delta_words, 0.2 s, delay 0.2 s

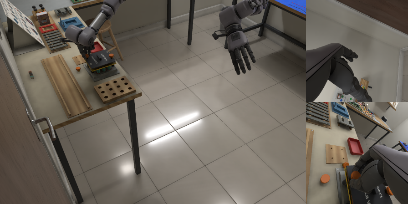R -396 877 1320, 0 100 0, 15 0 99, 18, tips 15 29 124, 22 61 125, 5 62 125, -12 43 55, -28 40 51. L 333 660 887, 39 78 -49, 32 39 87, 96, tips 15 12 123, 26 -105 124, 5 -106 125, -16 -106 122, -40 -102 103. Base. Camera 1778, -1 69 73, 100 2 0

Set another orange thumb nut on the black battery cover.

R right 1 down 1 near 1 ccw 14 open 2t500499500i500501500m500501500r500499501l500500500 L right 0 B500500500
